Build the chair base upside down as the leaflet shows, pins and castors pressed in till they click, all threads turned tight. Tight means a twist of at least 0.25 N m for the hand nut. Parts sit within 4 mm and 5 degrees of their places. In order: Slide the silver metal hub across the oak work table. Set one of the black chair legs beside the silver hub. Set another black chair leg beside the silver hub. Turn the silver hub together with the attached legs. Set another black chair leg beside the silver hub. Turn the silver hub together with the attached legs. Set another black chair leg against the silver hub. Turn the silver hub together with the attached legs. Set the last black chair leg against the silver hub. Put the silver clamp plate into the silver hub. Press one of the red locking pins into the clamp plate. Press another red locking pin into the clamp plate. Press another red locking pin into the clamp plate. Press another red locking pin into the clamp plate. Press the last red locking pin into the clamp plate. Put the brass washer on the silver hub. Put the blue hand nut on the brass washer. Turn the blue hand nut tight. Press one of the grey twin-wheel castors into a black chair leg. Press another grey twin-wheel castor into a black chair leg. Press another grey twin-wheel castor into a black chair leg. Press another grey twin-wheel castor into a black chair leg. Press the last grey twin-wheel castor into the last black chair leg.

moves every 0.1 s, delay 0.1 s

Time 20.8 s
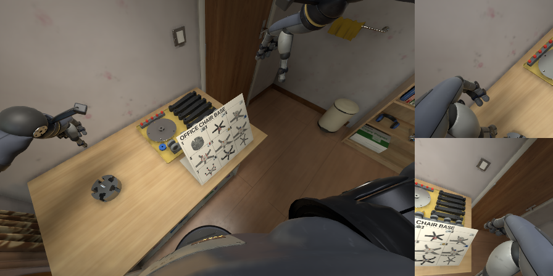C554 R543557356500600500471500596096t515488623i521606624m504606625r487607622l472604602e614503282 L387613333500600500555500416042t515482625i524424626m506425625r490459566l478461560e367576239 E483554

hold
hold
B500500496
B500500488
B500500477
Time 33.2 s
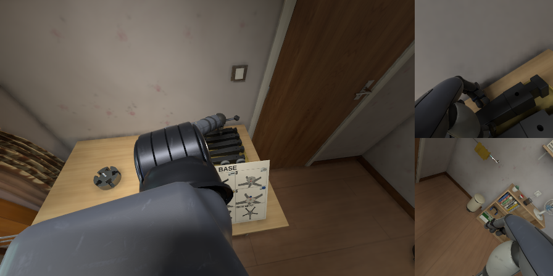C548 R621559191500600500595500531096t515488623i521606624m504606625r487607622l472604602e549505119 L521685435510599501514500401031t515475624i523430625m506429624r490459565l479461559e476606349 E572548

Lt504467486i498518495r500500497l501500497
Lt504465485i498521494m500518493r500500497
Ll500500498
Lt504465484r500500497l500500498
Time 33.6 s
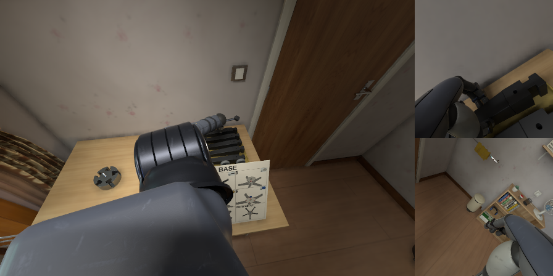C548 R621559191500600500595500531096t515488623i521606624m504606625r487607622l472604602e549505119 L521685435510599501514500401025t515471623i523431625m506431624r490460561l479461556e475606349 E572548

Lm499517494l500500498
hold
Lr499499498l500499498
hold
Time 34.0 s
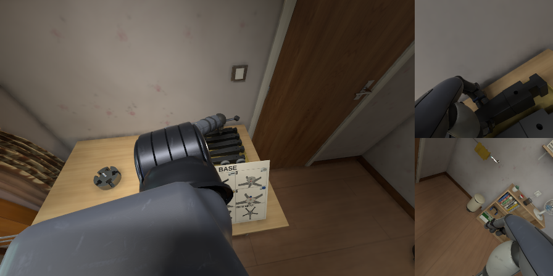C548 R621559191500600500595500531096t515488623i521606624m504606625r487607622l472604602e549505119 L521685435510599502514500401025t515472624i523432625m507432624r491460559l479461553e475606349 E572548

hold
L500485499r500499499l500499499
L498471499
L485461495500496500500
L470461488500492500500r500499499l500499499
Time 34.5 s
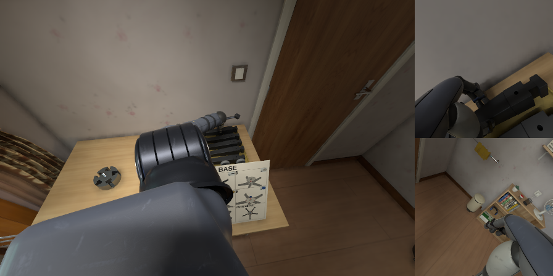C548 R621559191500600500595500531096t515488623i521606624m504606625r487607622l472604602e549505118 L521679435510599502514500401025t515472623i523432625m507432624r490458557l478459551e471605349 E572548

L455472482500487500500e452484493
L445486478500482500500e455490485
L439495476499479500500e459497478
L439498476499478500500e464501474
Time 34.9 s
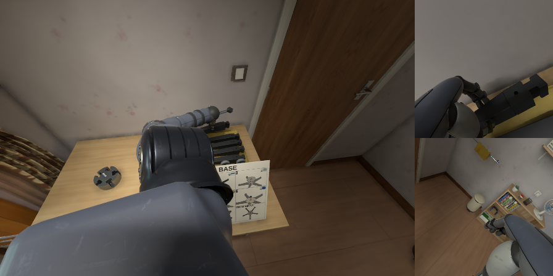C548 R621559191500600500595500531096t515488623i521606624m504606625r487607622l472604602e549505119 L501668427510599504535501406025t515472623i523432625m507432624r490457556l478458551e448599344 E572548

L439500474500477500500e469503471
L440500472500476500500e472504469
L442500468500474500500e475505468
L444500465500474500500e478505467
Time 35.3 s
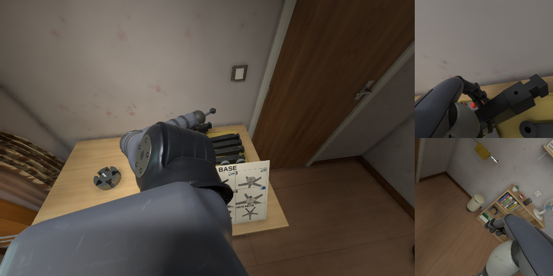C548 R621559191500600500595500531096t515488623i521606624m504606625r487607622l472604602e549505118 L478668417509599507561500421025t515472623i523432625m507432624r490457556l478458551e438600334 E572548

L446500462500474500500e480505466
L447500461499473501500e483505465
L448500459499473501500e485505465
L449500458500473500500e487504465
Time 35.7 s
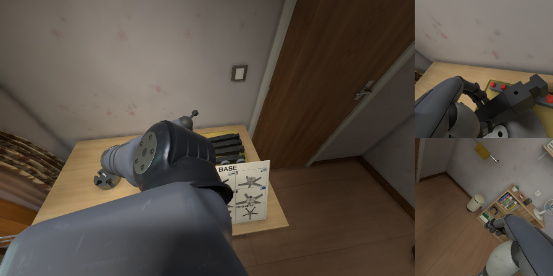C548 R621559191500600500595500531096t515488623i521606624m504606625r487607622l472604602e549505119 L455668402506599509586500449025t515472623i523432625m507432624r490457556l478458551e429602320 E572548

L450500457500472500500e489503464
L451499456500473500500e491502465
L452500455499473500500e493502465
L454500454499474500500e495502466
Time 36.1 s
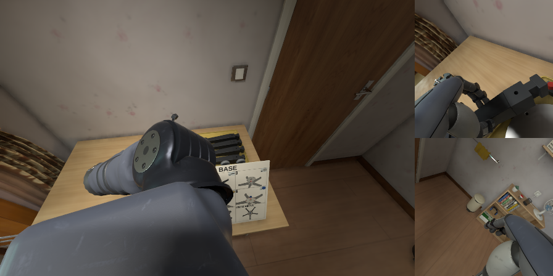C548 R621559191500600500595500531096t515488623i521606624m504606625r487607622l472604602e549505119 L431667382501599511600500492025t515472623i523432625m507432624r490457556l478458551e423603300 E572548

L456500453500475501500e496500466
L458500451500475501500e497499465
L461500448499475500500e499498464
L464499446499476500500e500497463
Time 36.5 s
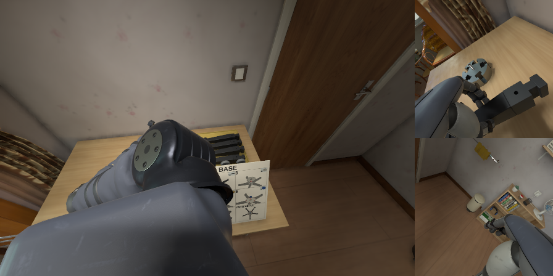C548 R621559191500600500595500531096t515488623i521606624m504606625r487607622l472604602e549505118 L414668364497599511597500525025t515472623i523432625m507432624r490457556l478458551e422603288 E572548

L466500445500478500500e501496462
L468501445500479500500e503496463
L469503449500482501500e499489469
L473507455500485501500e492480478
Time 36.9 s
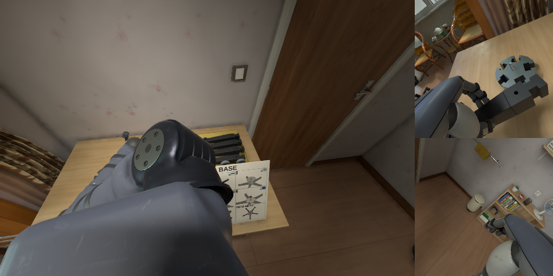C548 R621559191500600500595500531096t515488623i521606624m504606625r487607622l472604602e549505119 L399668341495599509583499556025t515472623i523432625m507432624r490457556l478458551e422602272 E572548

L480513468499490500500e490481489
L489516481499494500500e493488498
L495511492500497500500e496494502
hold
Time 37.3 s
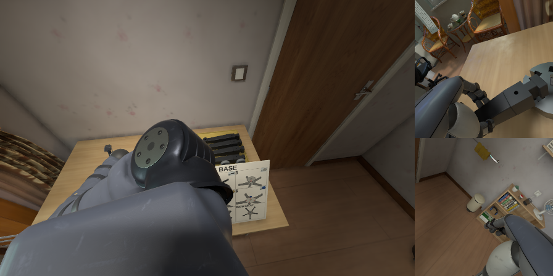C548 R621559191500600500595500531096t515488623i521606624m504606625r487607622l472604602e549505119 L390673326493599507573500569025t515472623i523432625m507432624r490457556l478458551e419595267 E572548

hold
hold
hold
Lt505464484m498518492
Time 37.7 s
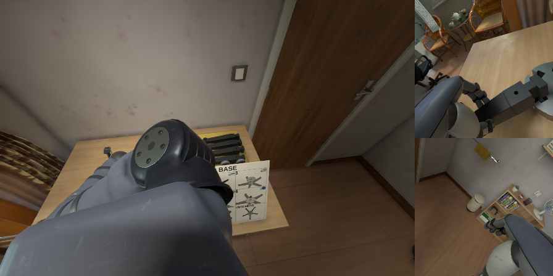C548 R621559191500600500595500531096t515488623i521606624m504606625r487607622l472604602e549505119 L389674326493599508572500569025t515472623i523432625m507432624r490457556l478458551e419595267 E572548

L501499501
L502500500e497497502
L503500500e496496503
L503499500499499501500
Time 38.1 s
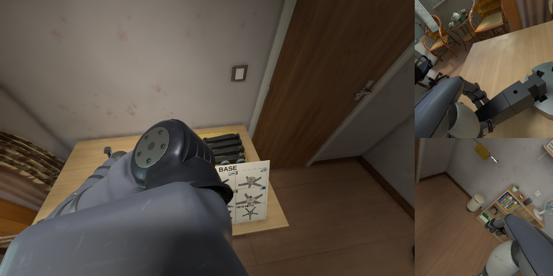C548 R621559191500600500595500531096t515488623i521606624m504606625r487607622l472604602e549505119 L390674326493599508572500569025t516472624i523431625m505432624r490457556l478458551e418594267 E572548

L504500499
L503500499
L502501499
L501502500
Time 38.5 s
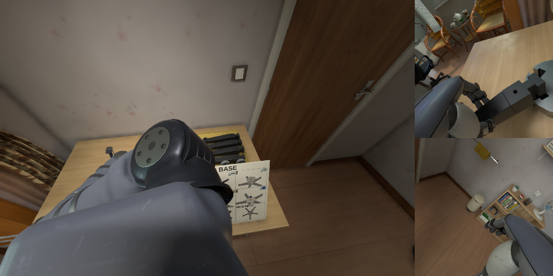C548 R621559191500600500595500531096t515488623i521606624m504606625r487607622l472604602e549505119 L391674326492599507572501570025t516472624i523431625m505432624r490457556l478458551e418594268 E572548

L501504500
L500504500
L500504500
L500504500
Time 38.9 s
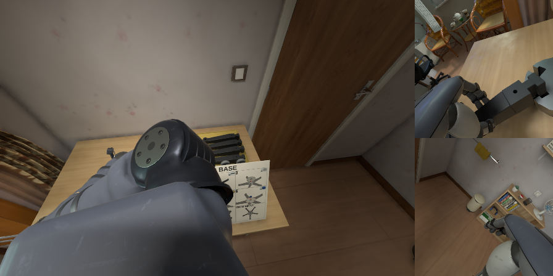C548 R621559191500600500595500531096t515488623i521606624m504606625r487607622l472604602e549505119 L391676326492599507572501570025t516472624i523431625m505432624r490457556l478458551e418595268 E572548

L500503500
hold
hold
L500492500t503464484m500517493
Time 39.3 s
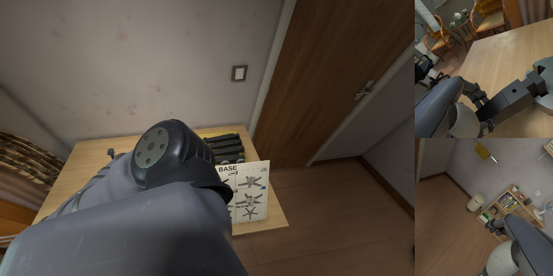C548 R621559191500600500595500531096t515488623i521606624m504606625r487607622l472604602e549505119 L391677326492599507572501570025t516472624i523431625m505432624r490457556l478458551e419596268 E572548

L500486500
L500489500
hold
hold
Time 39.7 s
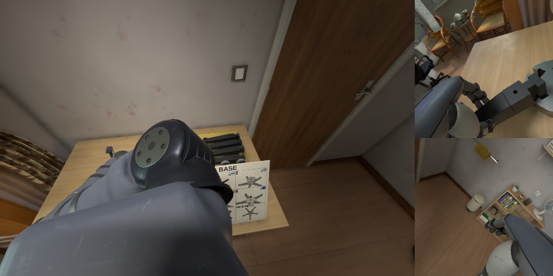C548 R621559191500600500595500531096t515488623i521606624m504606625r487607622l472604602e549505119 L391674326492599507572501570025t516472624i523431625m505432624r490457556l478458551e418594267 E572548

hold
L500500500
L500501500500501501500
L500501499501502502500
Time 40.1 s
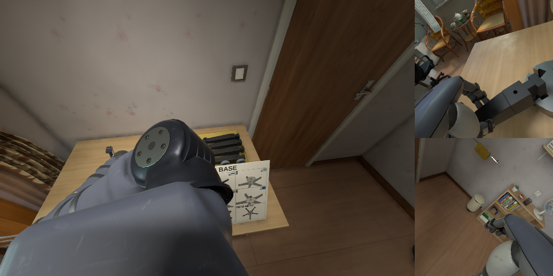C548 R621559191500600500595500531096t515488623i521606624m504606625r487607622l472604602e549505119 L391674326492599507572501570025t516472624i523431625m505432624r490457556l478458551e418594267 E572548

L501501499501502502500
L500502499
L500503501
L500504501
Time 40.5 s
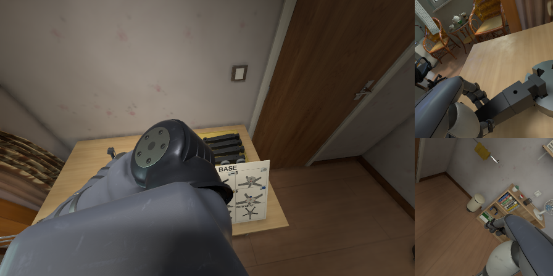C548 R621559191500600500595500531096t515488623i521606624m504606625r487607622l472604602e549505119 L391675326490599508573502568025t516472624i523431625m505432624r490457556l478458551e418594267 E572548

L500505500t502464484
L500504499
L501503500
hold
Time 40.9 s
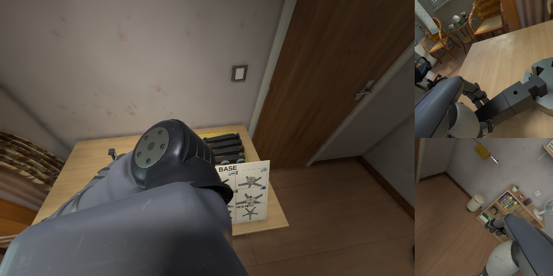C548 R621559191500600500595500531096t515488623i521606624m504606625r487607622l472604602e549505119 L391677326490599508573502568025t515472624i523432625m505432624r490457556l478458551e419596267 E572548

hold
hold
L500492500e496493499
L500486500e492486500
L500489500e493488500
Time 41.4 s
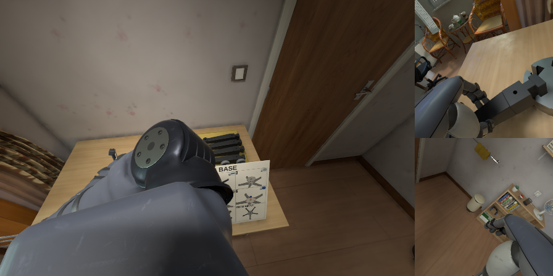C548 R621559191500600500595500531096t515488623i521606624m504606625r487607622l472604602e549505119 L391676326490599508573502568025t514472624i523432625m505432624r490457556l478458551e419595267 E572548

hold
hold
L500499500
hold
L499500500500499499500
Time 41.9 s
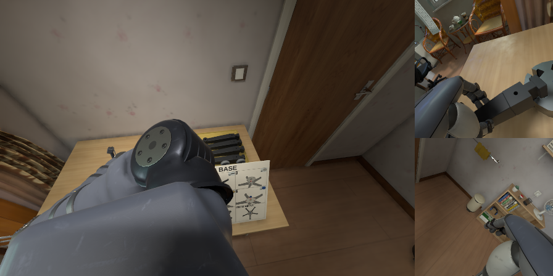C548 R621559191500600500595500531096t515488623i521606624m504606625r487607622l472604602e549505119 L391674326490599508573502568025t514472623i523432625m505432624r490457556l478458551e417592268 E572548

L499501500500498499500e504507500
L500503500500498499500e505509500
L500504500
L500504500
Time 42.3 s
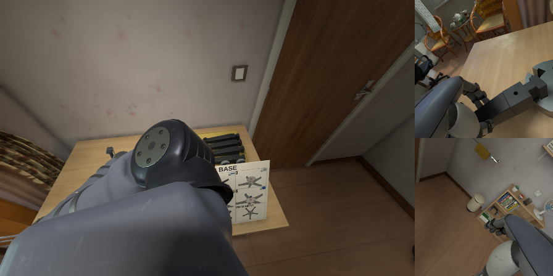C548 R621559191500600500595500531096t515488623i521606624m504606625r487607622l472604602e549505119 L391675326491599507572501570025t514472623i523432625m505432624r490457556l478458551e418594268 E572548

L500504500
L500504500
L500503500
hold
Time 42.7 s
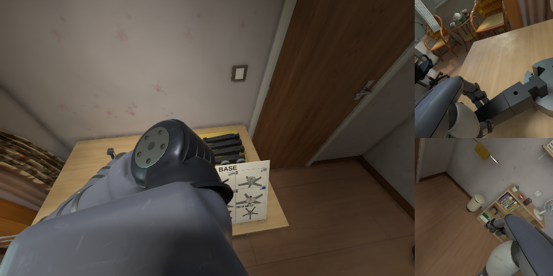C548 R621559191500600500595500531096t515488623i521606624m504606625r487607622l472604602e549505119 L391677326491599507572501570025t514472623i523432625m505432624r490457556l478458551e419595268 E572548

hold
hold
L500503500499500499500
L499506501
L499509501499500499500
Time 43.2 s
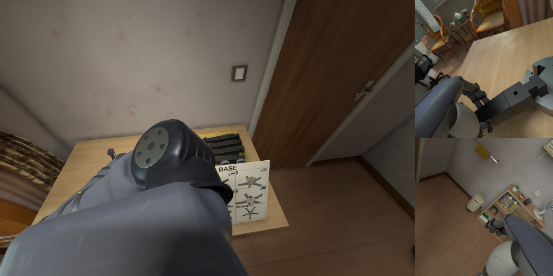C548 R621559191500600500595500531096t515488623i521606624m504606625r487607622l472604602e549505119 L391678326492599506572501570025t514472623i523432625m505432624r490457556l478458551e419596269 E572548

L500510501
L500510500
L500509500
L500507500
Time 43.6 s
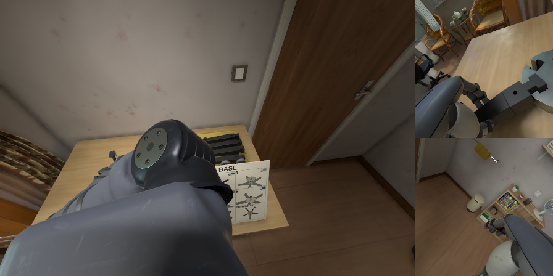C548 R621559191500600500595500531096t515488623i521606624m504606625r487607622l472604602e549505119 L391683326493600506572501570025t514472623i523432625m505432624r490457556l478458551e420598270 E572548

L500506501
L500506500501500501500
L500507500t505465485i498521493
hold
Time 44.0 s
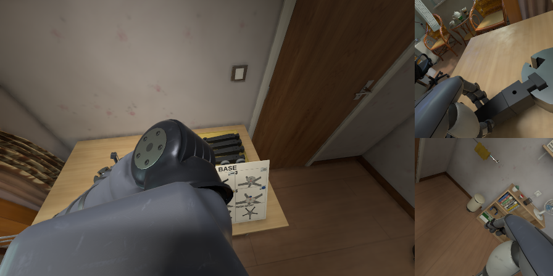C548 R621559191500600500595500531096t515488623i521606624m504606625r487607622l472604602e549505119 L391685326491599507571502570025t514472623i523432625m505432624r490457556l478458551e420599271 E572548

L500506500
hold
hold
Lt502481494i499511497m501509497
Lt500501500i500501500m500501500
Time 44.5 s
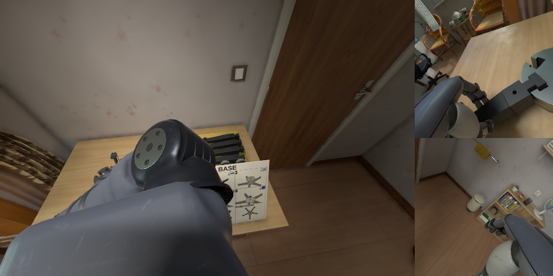C548 R621559191500600500595500531096t515488623i521606624m504606625r487607622l472604602e548505119 L391685326491599507572502570025t514472624i522432625m505432624r490457556l478458551e420599271 E572548

Lt500501500i500499500m500499500
Lt500502500i500497500m499497500
L501504501500500500500t500502500i500496500m499496500
Lt500509500i500492500m500492500r500501502l500501501
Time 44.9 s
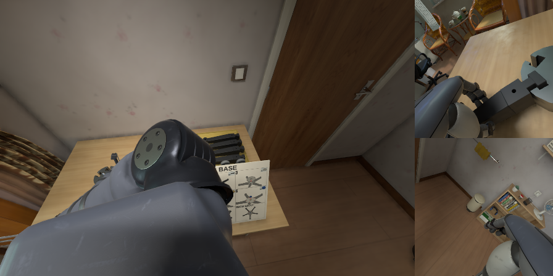C548 R621558191500600500595500531096t515488623i521606624m504606625r487607622l472604602e549505118 L391686326491599507572501570031t514475624i522429625m505429624r490457556l478458551e421600271 E572548

Lt501509500i501493500r500503503l501502505
Lt501506500i501497500m501497500r500502506l500501504
Lm501500501r500501504l501502504
Lr500500503l501501504
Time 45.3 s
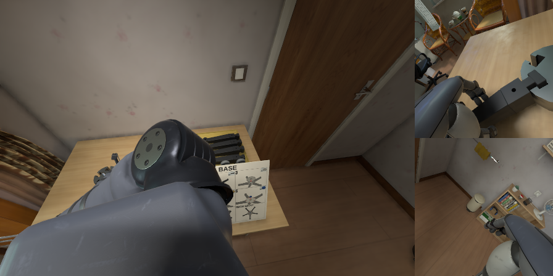C548 R621559191500600500595500531096t515488623i521606624m504606625r487607622l472604602e549505119 L391686326491599507572501570045t515483624i523423625m505424625r490460561l478460555e421600271 E572548

L499493500500500499500t500499501r500500502l501501504
L499480500500500497500r500500502
L497472504501501496500r500500502
L493473511501501495500r500500502l500500501e496493498
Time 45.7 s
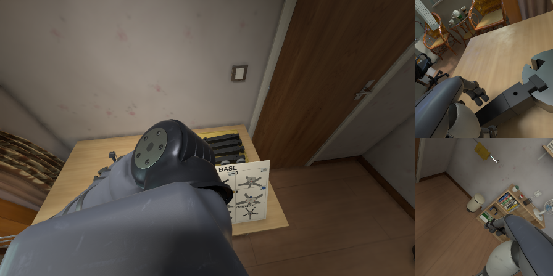C548 R621559191500600500595500531096t515488623i521606624m504606625r487607622l472604602e549505118 L391681326494600507572499570044t515483625i523424625m506424625r490460563l479461559e420598269 E572548

L487481520501501494500r500500502e497499510
L482492529501501493500r500500502
L480498535501501493500
L480500536501501494500
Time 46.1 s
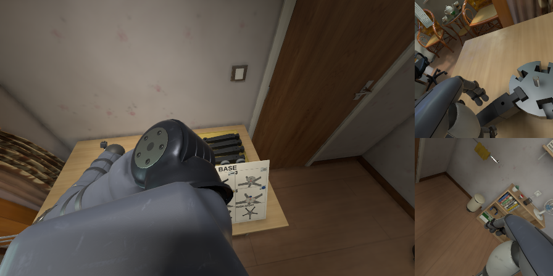C548 R621559191500600500595500531096t515488623i521606624m504606625r487607622l472604602e549505119 L385674336503600509572492569044t515482625i523424625m506424625r490460566l479461559e418596274 E572548

L482501531501501495500
L486502523500500496500
L491505514500500498500e504507519
L496509506e507511509
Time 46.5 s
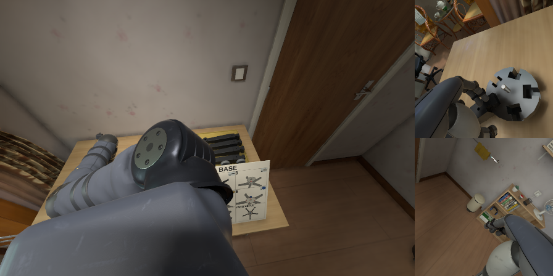C548 R621559191500600500595500531096t515488623i521606624m504606625r487607622l472604602e549505119 L379675348511599509572486568044t515482625i523424625m506424625r490460566l479461559e417596287 E572548

L499512501e507510504
L500512500
L500511500
L500507500
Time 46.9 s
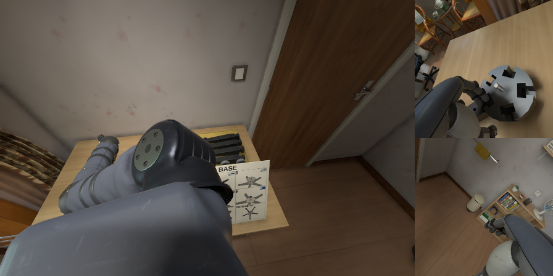C548 R621559191500600500595500531096t515488623i521606624m504606625r487607622l472604602e549505119 L378681348511599509572486568043t515482625i523424625m506424625r490460566l479461559e420601291 E572548

L500503500
Li501499501m501499500
hold
Lm501498501
hold
L503495502i501498501m500499500
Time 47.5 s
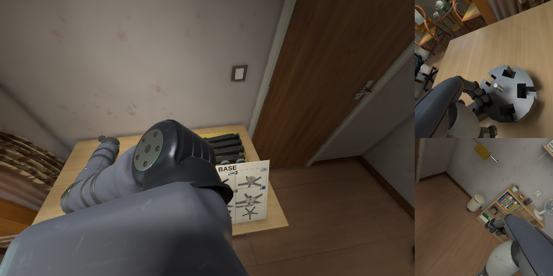C548 R621559191500600500595500531096t515488623i521606624m504606625r487607622l472604602e549505119 L378681349510599509572487568043t515482625i524425625m507424625r490460566l479461559e419601291 E572548

L507480504501502499500i501497501
L518470510501507500500i500499500
L535471518500513500500i499501499
L550479525500518501500
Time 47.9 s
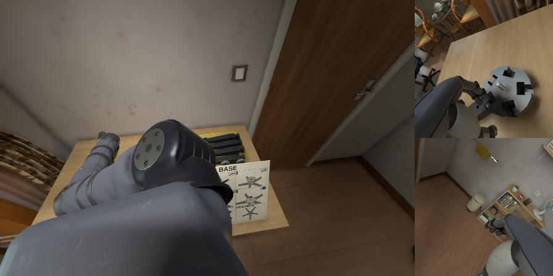C548 R621559191500600500595500531096t515488623i521606624m504606625r487607622l472604602e549505118 L382674350510599510575486565044t515482625i524423626m507423625r490460566l479461559e418599288 E572548

L556488528500521501500
L558496529501523500500e507510508
L557500530501524500500e510514511
L556501530501524500500
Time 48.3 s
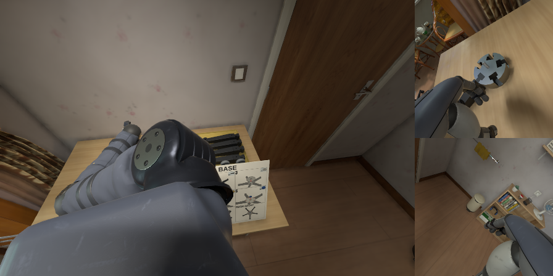C548 R621559191500600500595500531096t515488623i521606624m504606625r487607622l472604602e549505119 L404667362511599507591487540044t515482625i523424625m507423625r490460566l479461559e419600289 E572548

L556500529501525500500
L557499529501526500500
L557500529501526500500e506501526
L557500530502527500500e506499529
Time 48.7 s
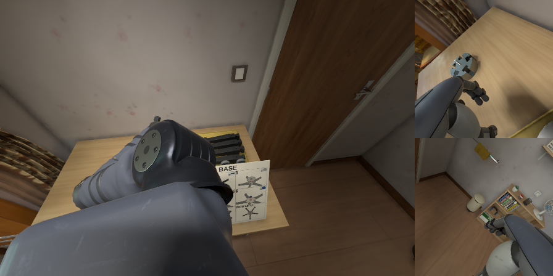C548 R621559191500600500595500531096t515488623i521606624m504606625r487607622l472604602e549505119 L429667374513599504599487504044t515482625i523424625m507423625r490460566l479461559e423604297 E572548

L557500530502527500500e508500530
L557500529501527500500e510501531
L556500529501527499500e511499532
L556500529502527499500e513498533
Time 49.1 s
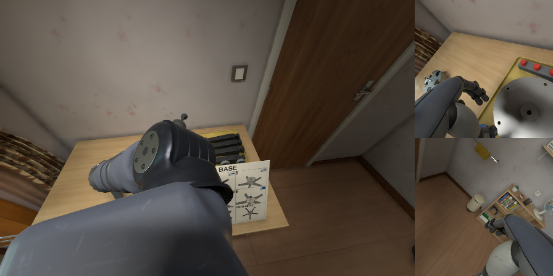C548 R621559191500600500595500531096t515488623i521606624m504606625r487607622l472604602e549505119 L454668386513599500593488464044t515482625i523424625m507423625r490460566l479461559e426604310 E572548

L556499529502527499500e516498534
L557499529501527499500e519498534
L557500529501526499500e522497534
L557500529501525499500e525496534
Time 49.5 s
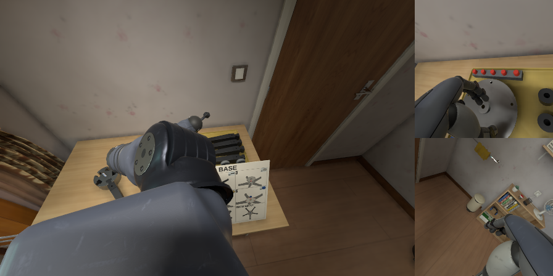C548 R621559191500600500595500531096t515488623i521606624m504606625r487607622l472604602e549505119 L481667400513599496568488427044t515482625i523424625m507423625r490460566l479461559e436603329 E572548

L556499529501524499500e527495533
L556499529501523498500e530496532
L557501529501522498500e534496530
L554503528501520498500
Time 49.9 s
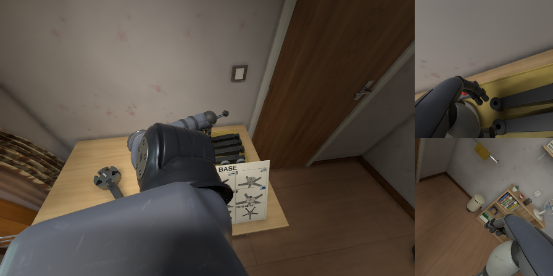C548 R621559191500600500595500531096t515488623i521606624m504606625r487607622l472604602e549505119 L502667411512599493542489410044t515482625i523424625m507423625r490460566l479461559e445601340 E572548

L550505526501517499500
L540510520501513499500
L526515513501508499500
L513515505500504499500
